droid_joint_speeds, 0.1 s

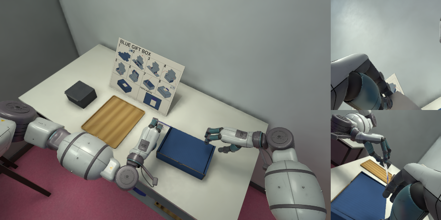R joints 62 36 -50 74 112 -75 -76, 717 -122 149, -3 35 -94, -10 93 35, 50, tips 21 23 153, 30 93 154, 6 93 154. L joints 60 43 -94 120 -47 -95 96, 634 124 176, 83 23 -52, -52 -5 -85, 0, tips 22 -48 153, 30 -63 154, 6 -64 154. Torso joints 552. Camera 264 -98 883, 53 28 -80, 54 -84 7

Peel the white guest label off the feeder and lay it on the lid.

[-0.02, -0.01, -0.01, -0.02, 0.00, 0.00, -0.02, 0.57, 0.000, 0.000, 0.000, 0.000, 0.000, 0.000, 0.000, 0.000, 0.000, -0.04, -0.56, 0.06, -0.31, 0.05, -0.24, -0.22, 1.00, 0.000, 0.000, 0.000, 0.000, 0.000, 0.000, 0.000, 0.000, 0.000, 0.007]
